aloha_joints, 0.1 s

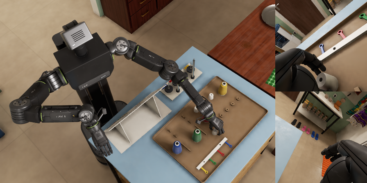R joints 130 38 -115 109 84 -68 72, 534 -118 396, 0 0 -100, 100 0 0, 81, tips 13 -10 103, 18 89 104, 3 90 105, -11 90 102, -24 88 86. L joints 53 42 -59 39 52 -38 28, 641 487 32, 0 0 -100, -91 -42 0, 37, tips 13 -15 104, 20 -64 105, 6 -64 105, -8 -34 56, -18 -33 50. Torso joints 743. Base. Camera 1179 -143 1763, -51 18 -84, 49 86 -11
[0.930, 0.730, -1.027, 0.679, 0.912, -0.661, 0.486, 0.45, 0.013, -0.015, 0.104, 0.020, -0.064, 0.105, 0.006, -0.064, 0.105, -0.008, -0.034, 0.056, -0.018, -0.033, 0.050, 2.265, 0.659, -2.004, 1.904, 1.469, -1.179, 1.259, 1.00, 0.013, -0.010, 0.103, 0.018, 0.089, 0.104, 0.003, 0.090, 0.105, -0.011, 0.090, 0.102, -0.024, 0.088, 0.086, 0.743, 0.000, 0.000, 0.000]

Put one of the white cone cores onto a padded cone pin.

[0.930, 0.730, -1.027, 0.679, 0.911, -0.661, 0.486, 0.35, 0.013, -0.018, 0.105, 0.020, -0.059, 0.105, 0.006, -0.059, 0.105, -0.009, -0.034, 0.055, -0.018, -0.032, 0.050, 2.265, 0.659, -2.004, 1.904, 1.468, -1.179, 1.259, 1.00, 0.013, -0.010, 0.103, 0.018, 0.089, 0.104, 0.003, 0.090, 0.105, -0.011, 0.090, 0.102, -0.024, 0.088, 0.086, 0.743, 0.000, 0.000, 0.000]
